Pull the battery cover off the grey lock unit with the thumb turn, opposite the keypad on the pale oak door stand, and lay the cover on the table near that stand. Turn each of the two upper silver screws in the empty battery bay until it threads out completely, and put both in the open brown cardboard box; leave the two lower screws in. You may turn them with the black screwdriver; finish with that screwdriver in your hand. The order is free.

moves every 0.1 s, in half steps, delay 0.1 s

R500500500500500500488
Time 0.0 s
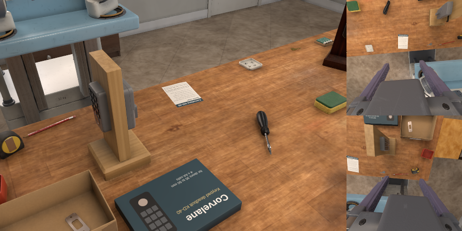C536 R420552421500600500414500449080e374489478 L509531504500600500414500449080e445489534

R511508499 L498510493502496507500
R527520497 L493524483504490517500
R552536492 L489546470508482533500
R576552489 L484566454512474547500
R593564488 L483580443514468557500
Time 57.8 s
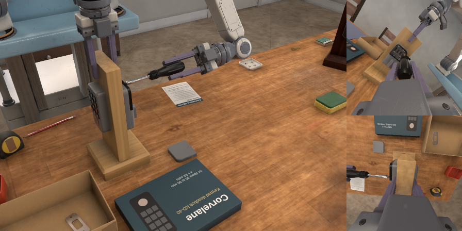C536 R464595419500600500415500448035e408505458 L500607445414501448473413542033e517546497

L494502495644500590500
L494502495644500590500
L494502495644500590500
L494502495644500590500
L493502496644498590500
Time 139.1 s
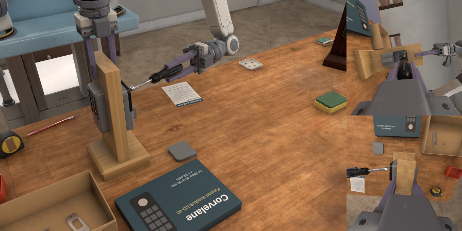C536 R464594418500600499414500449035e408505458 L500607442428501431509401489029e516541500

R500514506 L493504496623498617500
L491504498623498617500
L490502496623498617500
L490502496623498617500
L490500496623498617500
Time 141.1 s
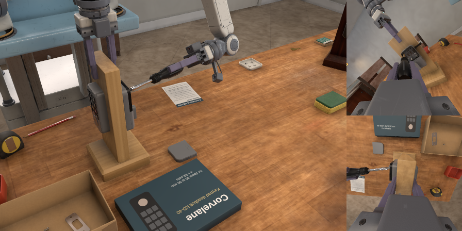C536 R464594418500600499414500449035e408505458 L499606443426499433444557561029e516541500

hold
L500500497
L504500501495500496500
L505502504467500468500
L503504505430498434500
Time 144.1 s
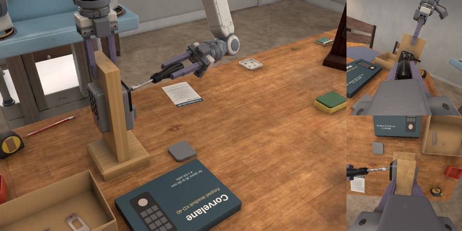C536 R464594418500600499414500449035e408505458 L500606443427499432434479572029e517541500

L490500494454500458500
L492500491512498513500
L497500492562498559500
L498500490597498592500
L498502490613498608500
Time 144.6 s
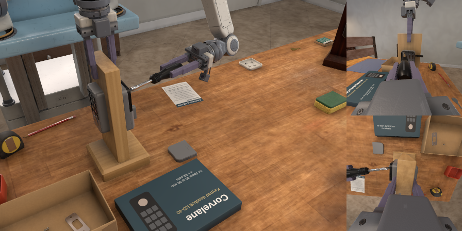C536 R464594418500600499414500449035e408505458 L500606442427499432435472570029e516541500

L498504490620498615500
L498504490622498616500
L497506492623498617500
L497506492623498617500
L495506493623498617500
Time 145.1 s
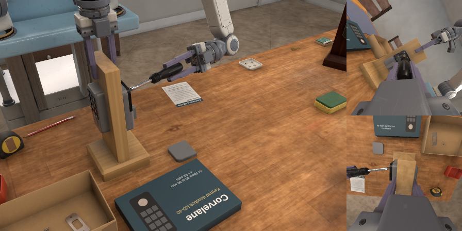C536 R464594418500600499414500449035e408505458 L500607442428500431487402514029e516541500

L494506495623498617500
L493506496623498617500
L493504496623498617500
L491504498622498619500
L491502498622498619500
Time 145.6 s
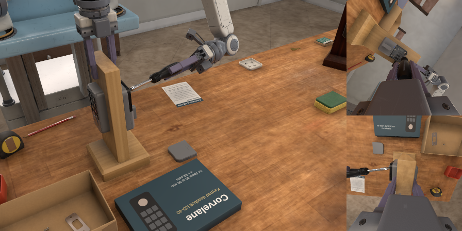C536 R464594418500600499414500449035e408505458 L500608442427502431554440441029e516541500

L491502498622498619500
L491500498623498617500
L491498498623498617500
L491498498623498617500
L491496498623496617500
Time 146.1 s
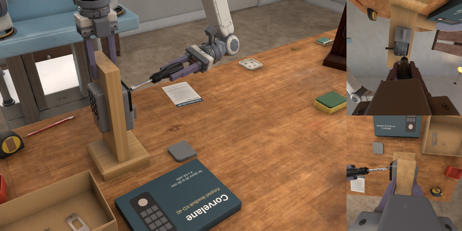C536 R464594418500600499414500449035e408505458 L499608443426502433561545435029e516541500

L493496496623496617500
L493494496623496617500
L494494495623498617500
L495494493623498617500
L497494492623498617500
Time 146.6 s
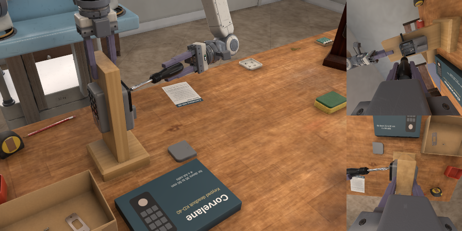C536 R464594418500600499414500449035e408505458 L499607443426500433500600501029e516541500

L497494492623498617500
L497496492619498611500
L497496492587498583500
L497498492552498550500
hold
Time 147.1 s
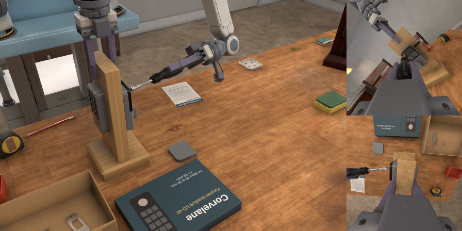C536 R464594418500600499414500449035e408505458 L499606443426499433446560559029e516541500

hold
hold
hold
L501500498
L506500502495498496500
L505502504467498468500
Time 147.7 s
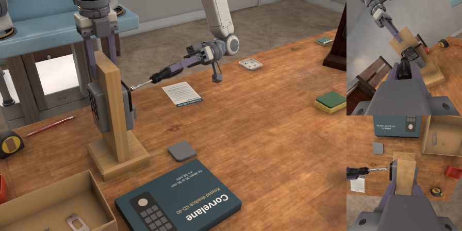C536 R464594418500600499414500449035e408505458 L499606443426499433444556561029e516541500

L503502505430498434500
L502504504403498408500
L502504501388498395500
L503506500381500389500
L503506500378500387500
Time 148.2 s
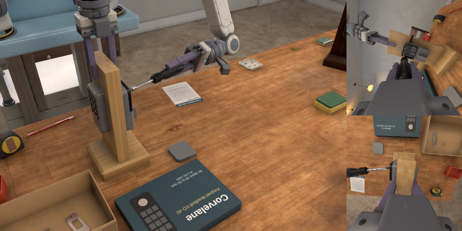C536 R464594418500600499414500449035e408505458 L499607444426501433489599513029e516541501

L504506498378500387500
L503504497377498388500
L503502497377498388500
L504502495376498387500
L504502495377498385500
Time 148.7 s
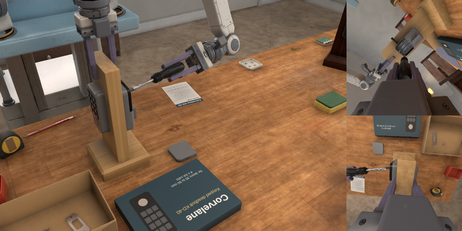C536 R464594418500600499414500449035e408505458 L500608444426502433555559441029e517541501

L505500494377498385500
L505500494378498387500
L505498494378500387500
L505496494378500387500
L504496495378500387500
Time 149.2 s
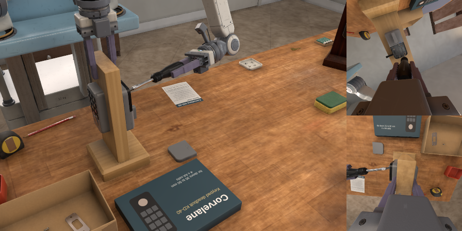C536 R464594418500600499414500449035e408505458 L501608443427502431560454435029e517541501

L503494497378498387500
L503494497377498385500
L501494498377500385500
L501494498377500385500
L500494500378500387500
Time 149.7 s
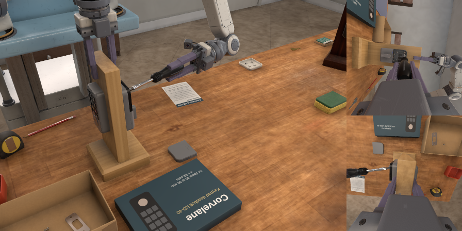C536 R464594418500600499414500449035e408505458 L501607442428500431498400502029e517542501

L499494502378500387500
L497494503378500387500
L497496503380500385500
L496498505380500385500
L495498503384500392500
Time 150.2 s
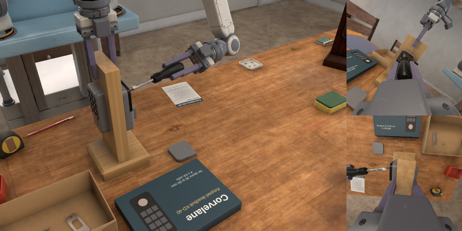C536 R464594418500600499414500449035e408505458 L501606443427499431438458567029e517541501

L491500498413500420500
L490500494454500458500
L492500491512498513500
L497500492562498559500
L498500490597498592500
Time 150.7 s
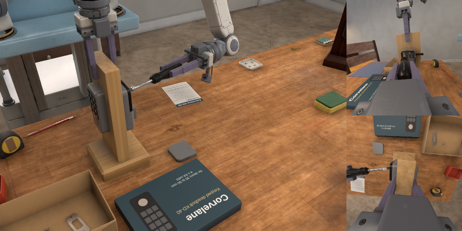C536 R464594418500600499414500449035e408505458 L500606443427498432432490573029e516541500

L501502490614500607500
L499504492619500613500
L499504492622498616500
L498506493623498617500
L497506492623498617500
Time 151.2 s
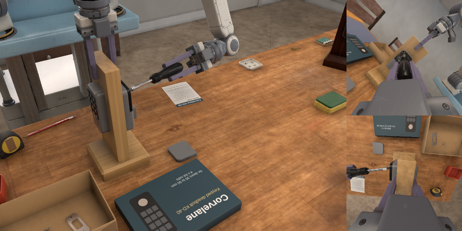C536 R464594418500600499414500449035e408505458 L500606442428500431472408529029e516541500

L495506493623498617500
L494506495623498617500
L493506496623498617500
L493504496623498617500
L493504496622498619500
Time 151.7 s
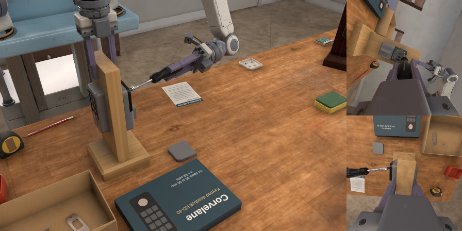C536 R464594418500600499414500449035e408505458 L500608442428502431544423453029e516541500

L491502498622498619500
L491502498622498619500
L491500498623498617500
L491498498623498617500
L491496498623498617500
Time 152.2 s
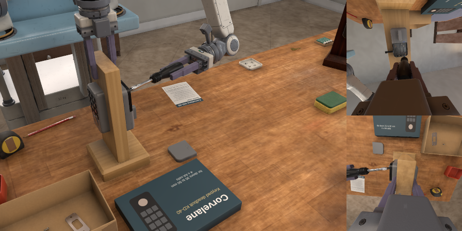C536 R464594418500600499414500449035e408505458 L500608443426502432566524429029e516541500

L491496498623496617500
L493496496623496617500
L494494495623498617500
L495494493623498617500
L495494493623498617500
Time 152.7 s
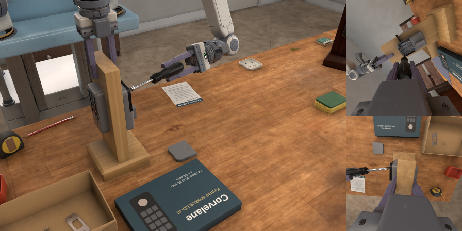C536 R464594418500600499414500449035e408505458 L499607443425501433515598485029e516541500

L495494493623496617500
L497494492623498617500
L498496490619498611500
L498496490587498583500
L497498492552498550500
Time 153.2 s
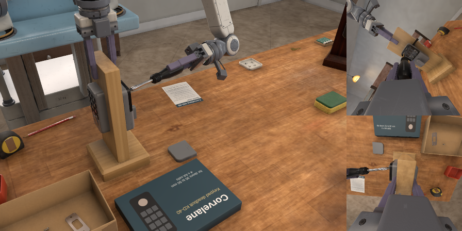C536 R464594418500600499414500449035e408505458 L499606443426499433450567555029e516541500

hold
hold
hold
hold
L501500498
L506500502495498496500
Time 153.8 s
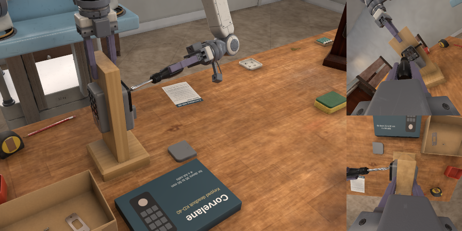C536 R464594418500600499414500449035e408505458 L499606443426499433444556561029e516541500

L505502504467498468500
L505502504430498434500
L502504504403498408500
L503504503388498395500
L502506501381498389500
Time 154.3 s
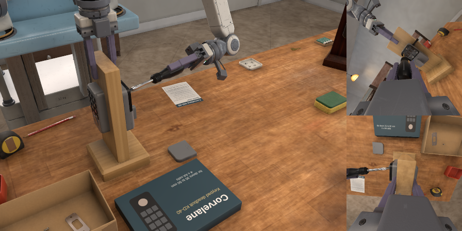C536 R464594418500600499414500449035e408505458 L500606444426500433468588536029e517541501

L501506498378500387500
L501506498378500387500
L503504497377500385500
L503502497377500385500
L504502495377500385500
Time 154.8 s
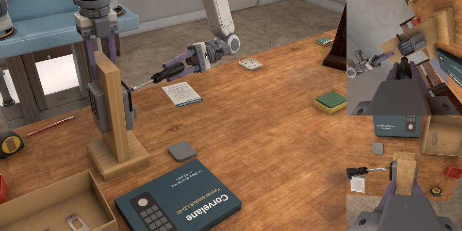C536 R464594418500600499414500449035e408505458 L500608444426502433539582459029e517541501

L504502495378500387500
L505502494378500387500
L505500494377500388500
L505498494378500387500
L504496495378500387500
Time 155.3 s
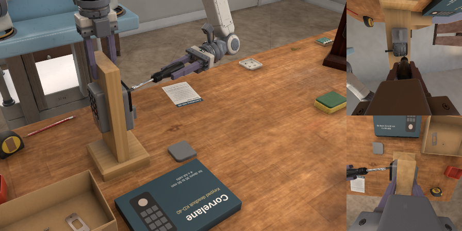C536 R464594418500600499414500449035e408505458 L501608443427502432567485428029e517541501

L504496495378498387500
L503496497377500385500
L503494497377500385500
L501494498377500385500
L500494500378500387500
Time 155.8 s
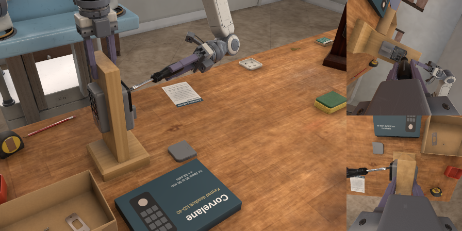C536 R464594418500600499414500449035e408505458 L501607442428501431520405478029e517541501

L500494500378500387500
L499494502378500387500
L499494502378500387500
L497496503380500385500
L497496503380500385500
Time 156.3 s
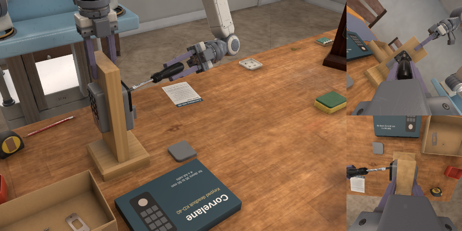C536 R464594418500600499414500449035e408505458 L501606443428499431451431553029e517542501

L496498505383500391500
L493500499413500420500
L490500494454500458500
L492500491512498513500
L497500492562498559500
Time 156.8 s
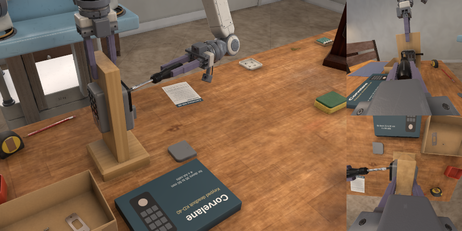C536 R464594418500600499414500449035e408505458 L500606443426499432432504573029e516541500

L498500490597498592500
L499502492613498608500
L499502492620498615500
L499504492622498616500
L499504492623498617500
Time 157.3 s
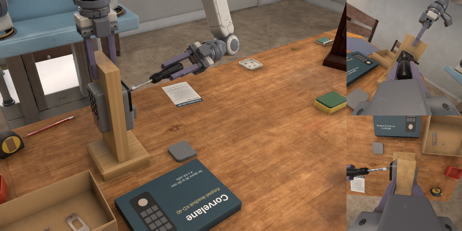C536 R464594418500600499414500449035e408505458 L500606442428499431454426549029e516541500

L498506493623498617500
L495506493623498617500
L494506495623498617500
L494506495623498617500
L493506496623498617500
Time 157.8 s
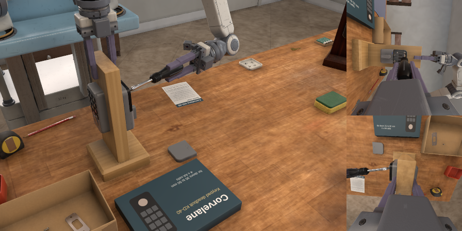C536 R464594418500600499414500449035e408505458 L501607442428501431524407473029e516541500

L493504496623498617500
L491504498623498617500
L491502498623498617500
L490500499623496617500
L491498498623496617500
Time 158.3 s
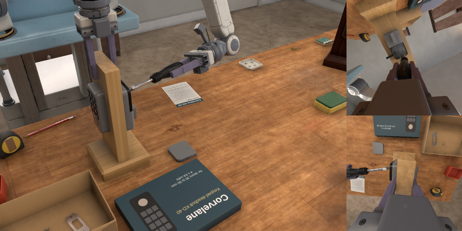C536 R464594418500600499414500449035e408505458 L500608443427502432568491427029e516541500

L491498498623496617500
L493496496623498617500
L493496496623498617500
L494496495623498617500
L494494495623496617500
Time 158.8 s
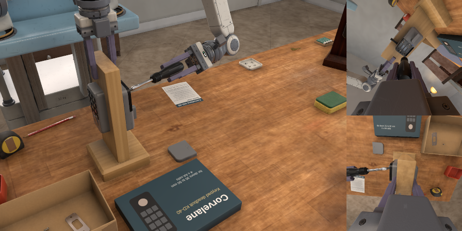C536 R464594418500600499414500449035e408505458 L499607443426501433535586462029e516541500

L495494493623498617500
L497494492625498616500
L497494492625498616500
L498496490617498609500
L497496492588498582500
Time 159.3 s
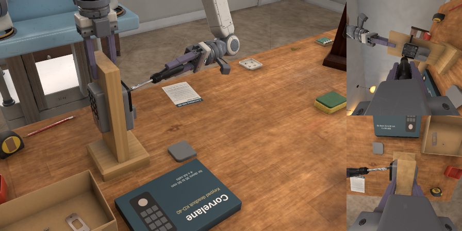C536 R464594418500600499414500449035e408505458 L499606443426499433464584540029e516541500

L497498492552498550500
hold
hold
hold
hold
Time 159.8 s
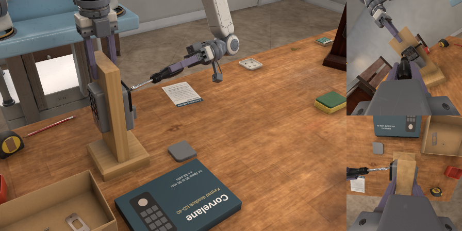C536 R464594418500600499414500449035e408505458 L499606443426499433444556561029e516541500

L501500498
L506500502495498496500
L505502504465498467500
L505504504430498434500
L505504504403498408500
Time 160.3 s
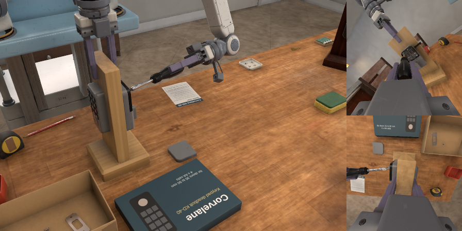C536 R464594418500600499414500449035e408505458 L500606444426499433452571552029e517541500

L503504503388498395500
L502504501381500389500
L500506500378500387500
L501506498378500387500
L503504497378500387500
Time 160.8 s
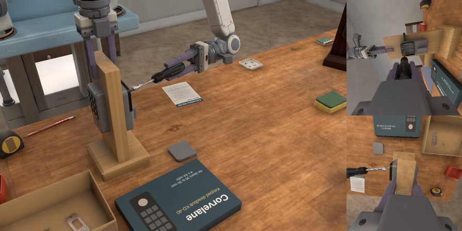C536 R464594418500600499414500449035e408505458 L500607444426501433519596481029e517541501

L503504497378500387500
L504502495377500385500
L504502495377500385500
L505500494377500385500
L505500494378500387500
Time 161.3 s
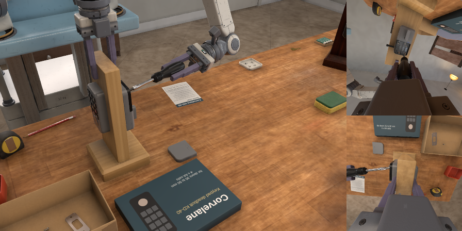C536 R464594418500600499414500449035e408505458 L501608443427502432567518428029e517541501

L504498495378500387500
L504498495378500387500
L504496495378500387500
L503496497378500387500
L503494497378500387500
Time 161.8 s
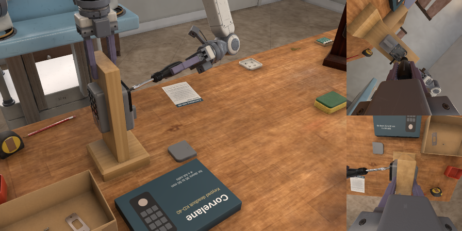C536 R464594418500600499414500449035e408505458 L501608443428501431541420456029e517541501

L501494498377500385500
L500494500377500385500
L500494500377500385500
L499494502378500387500
L497494503380500385500
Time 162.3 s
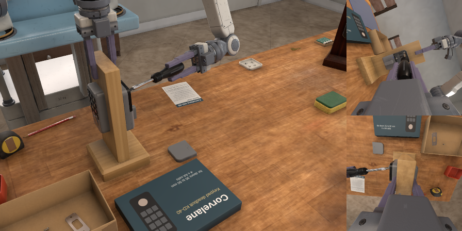C536 R464594418500600499414500449035e408505458 L501606443428499431469411534029e517542501

L497496503380500385500
L496496505380500385500
L497498503384500392500
L493500499413500420500
L490500494454500458500
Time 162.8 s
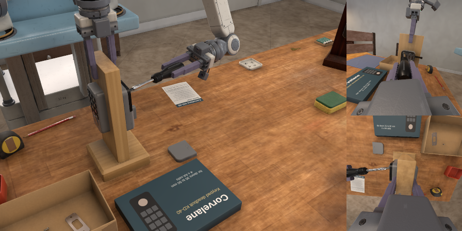C536 R464594418500600499414500449035e408505458 L501606443427499432432496573029e517541501

L491500489512500513500
L498500490562498559500
L498500490597498592500
L499502492613498608500
L499504492619498613500
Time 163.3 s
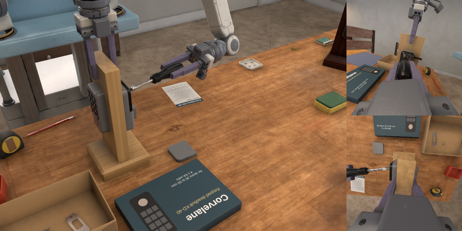C536 R464594418500600499414500449035e408505458 L500606442427499431440452564029e516541500

R502514507 L499504492622498616500
L499504492623498617500
L498506493623498617500
L495506493623498617500
L494506495623498617500
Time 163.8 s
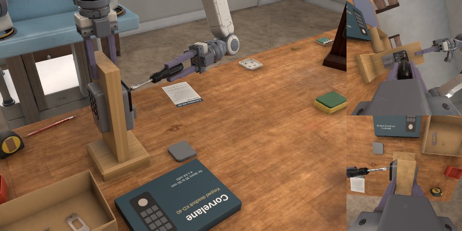C536 R464594418500600499414500449035e408505458 L501607442428500431502400497029e516541500

R500514506 L494506495623498617500
L493504496623498617500
L493504496623498617500
L491502498623498617500
L491502498623498617500
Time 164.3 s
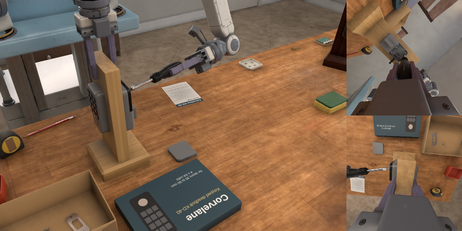C536 R464594418500600499414500449035e408505458 L500608442427502432562459433029e516541500

L491500498623496617500
L491500498623496617500
L491498498623496617500
L493498496623498617500
L493496496623496617500
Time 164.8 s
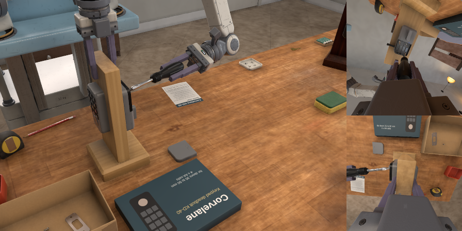C536 R464594418500600499414500449035e408505458 L499608443426502433553564444029e516541500

L494496495623498617500
L494494495623496617500
L497494495623498617500
L498494493625498616500
L498494493625498616500
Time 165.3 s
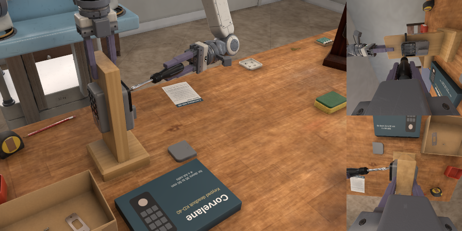C536 R464594418500600499414500449035e408505458 L499607444425500433484597517029e516541500

L498494490619498611500
L497496492587498583500
L497498492552498550500
hold
hold
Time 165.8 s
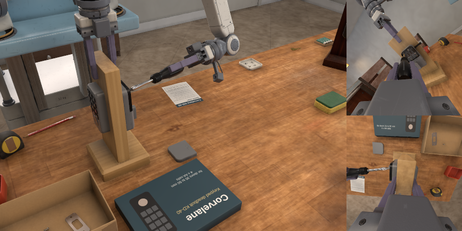C536 R464594418500600499414500449035e408505458 L500606443426499433444557560029e516541500

hold
hold
L501500498
L506500502495498496500
L505502504465498467500
L505504504430498434500
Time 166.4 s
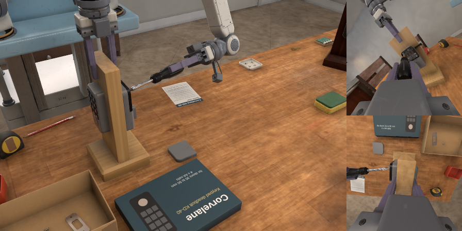C536 R464594418500600499414500449035e408505458 L500606443426499433445557561029e517541500

L503504503403498408500
L502506501388500395500
L502506501381500389500
L502506501378500387500
L501504498378500387500
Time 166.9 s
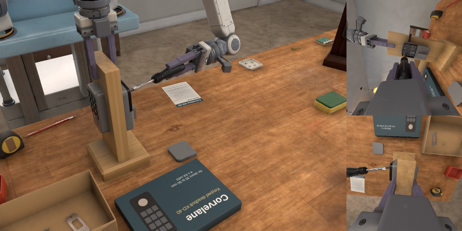C536 R464594418500600499414500449035e408505458 L500607444426501433497600505029e517541501

L503504497378500387500
L503502497378500387500
L504502495377500385500
L504502495377500385500
L505502494377500385500
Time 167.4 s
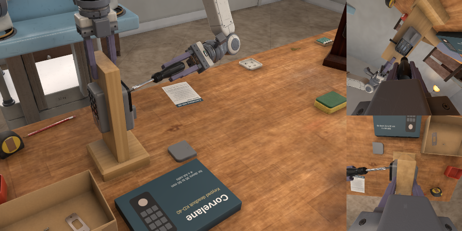C536 R464594418500600499414500449035e408505458 L500608444426502432560550437029e517541501

L505500494378500387500
L504498495378500387500
L504496495378500387500
L504496495378500387500
L503496497378500387500
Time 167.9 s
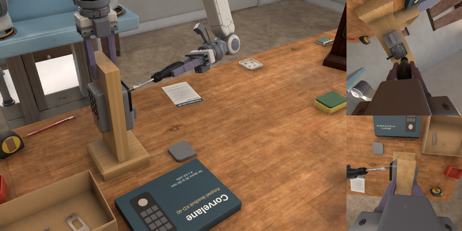C536 R464594418500600499414500449035e408505458 L501608443428502431556444439029e517541501

L503496497378500387500
L501494498377500385500
L500494500377500385500
L500492500377500385500
L499494502378500387500
